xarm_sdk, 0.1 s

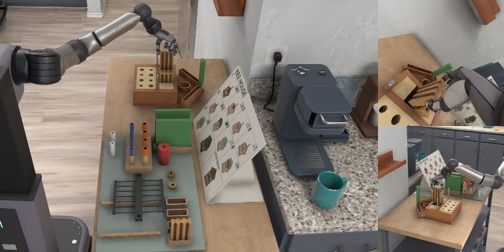R 475 -529 1005, -3 0 -100, 4 -100 0, 34, tips 14 8 105, 13 71 106, 5 38 53, -8 36 46. Base. Camera -1024 -564 1897, 76 -4 -65, 0 -100 6
arm.set_servo_cartesian([475.4, -528.8, 1004.8, -179.9, 1.4, 2.5])
arm.set_gripper_position(356)
arm.move_thumb(13.8, 8.0, 104.8)
arm.move_index(12.9, 70.9, 105.6)
arm.move_middle(5.4, 37.7, 52.8)
arm.move_ring(-8.3, 36.5, 46.4)
base.move(0.0, 0.0, 0.0)

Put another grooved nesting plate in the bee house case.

arm.set_servo_cartesian([474.7, -528.2, 996.6, -179.9, 1.3, 2.5])
arm.set_gripper_position(192)
arm.move_thumb(14.8, 26.1, 102.8)
arm.move_index(14.7, 53.1, 103.5)
arm.move_middle(5.4, 37.7, 52.7)
arm.move_ring(-8.3, 36.5, 46.3)
